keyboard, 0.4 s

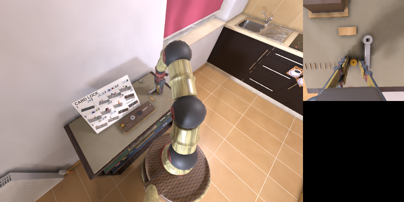R 73 872 669, 1 100 -1, -67 1 74, 34. Base. Camera 905, 0 84 54, 100 0 0

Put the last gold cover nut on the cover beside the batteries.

> x20
